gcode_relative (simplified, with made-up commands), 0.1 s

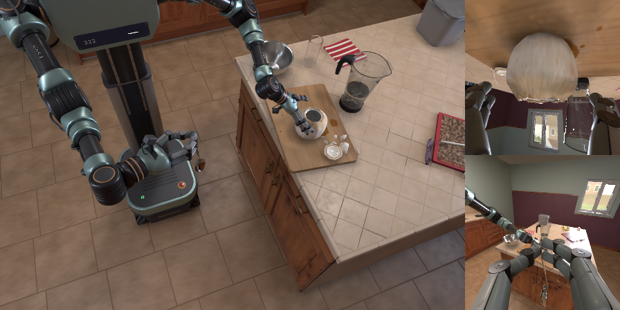R 593 119 492, -36 92 -14, 92 38 13, 0, tips 0 -10 145, 12 6 146, -12 5 146. L 392 649 120, 30 72 -63, -92 39 0, 126, tips 0 82 141, 12 -84 141, -12 -82 142. Camera 1090 21 1234, -48 21 -85, 35 94 3

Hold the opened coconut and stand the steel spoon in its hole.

T2 G91 G1 X1.9 Y3.5 Z-12.0 A-0.1 B0.1 C0.1 S126.1
